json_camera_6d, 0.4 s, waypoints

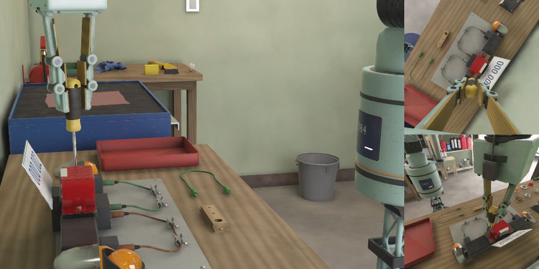R -245 -70 1125, 0 97 23, -79 14 -60, 31. Camera 434, 0 -97 -23
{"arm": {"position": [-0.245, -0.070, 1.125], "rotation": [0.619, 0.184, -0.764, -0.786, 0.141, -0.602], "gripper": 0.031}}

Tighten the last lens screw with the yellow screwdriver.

{"arm": {"position": [-0.244, -0.071, 1.126], "rotation": [0.971, 0.058, -0.230, -0.237, 0.224, -0.945], "gripper": 0.000}}
